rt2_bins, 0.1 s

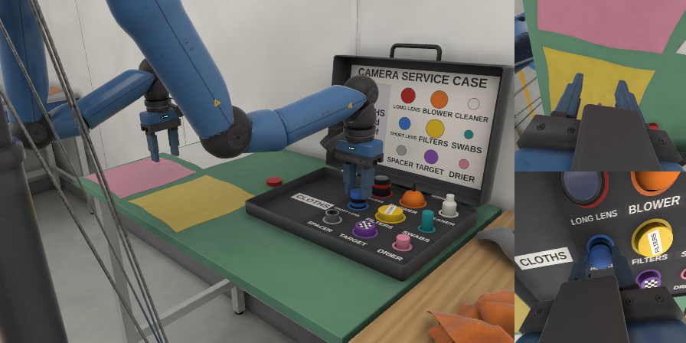R 543 -308 66, 1 0 -100, 0 -100 0, 35. L 336 180 104, 0 0 -100, 100 0 0, 51. Base. Camera -256 -894 498, 61 71 -36, 74 -67 -6

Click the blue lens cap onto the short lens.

0 128 128 127 128 128 128 255 128 128 128 128 128 128 117 128 128 128
